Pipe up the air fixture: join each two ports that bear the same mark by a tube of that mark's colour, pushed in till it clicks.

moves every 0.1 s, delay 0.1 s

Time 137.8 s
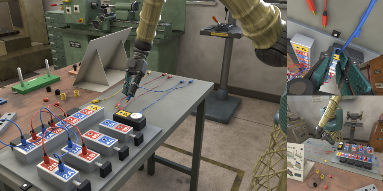C525 R482607496474579444591500458014e528472454

R495487494513488495500e510506459
R495488493513487496500e509508461
R492490492512486497500e508510464
R491494492512486498500e507513466
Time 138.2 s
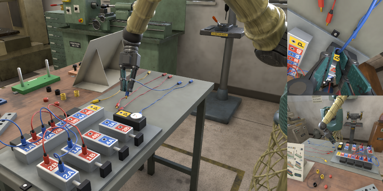C525 R480601493490590458597500476014e533475435

R490496490512486499500
R492499488511486499500
R496501485511485500500
R500502484510484501500e513512468
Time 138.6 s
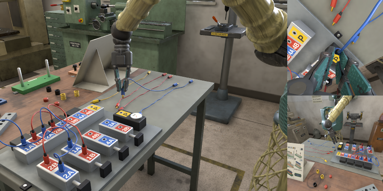C525 R476600489500596474600499497014e536480421

R503502484510484501500
R505503484509484502500
R506504484508484502500
R505504485508484502500e517507475
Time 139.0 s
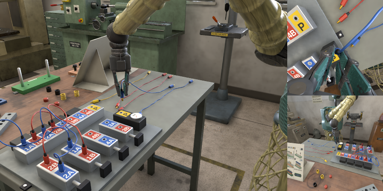C525 R476601482503599489598500522014e543484408

R503503485508483503500e518507476
R502503484507483503500e518504479
R501503485506483503500e516503483
R500503487506483504500e515502485
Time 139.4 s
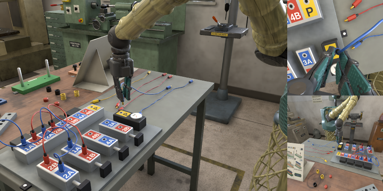C525 R478603476501600500590500543014e550487398

R499503487505482504500e514500488
R498503487504482504500e513496493
R497502488504483504500e512483505
R496502488504483504500e510478511
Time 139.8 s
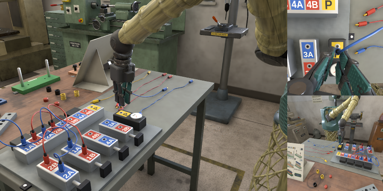C525 R477604469493599508574500568014e557486393

R495502489503482505500e508478513
R495503489503482505500e505474521
R495502489503482505500e504474523
R494501489502482505500
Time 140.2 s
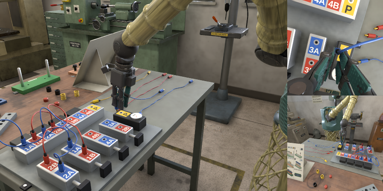C525 R475606464484598511553499585014e560476399

R492501486501483505500
R490502483501485504500
R488502481501491502500
R488502480e500510489
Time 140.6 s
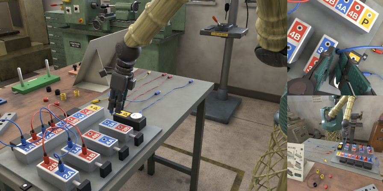C525 R471607458475596508530500595014e561469407

R492501486e501509489
Re500503497
hold
hold
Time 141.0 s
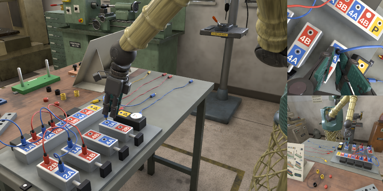C525 R468607452475596508527499596014e561472403

hold
R500500499
R500502501
R500504502
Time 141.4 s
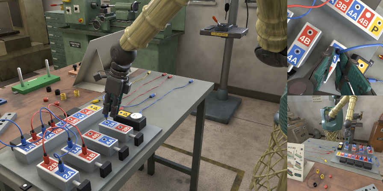C525 R468607453475596508527499596014e561472404

R500505502
R500505502
R500504501
R500504500
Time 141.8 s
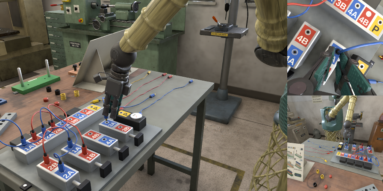C525 R468609454474596508527499596014e559472405

R500505499
R501506500
R501505500
R500505500
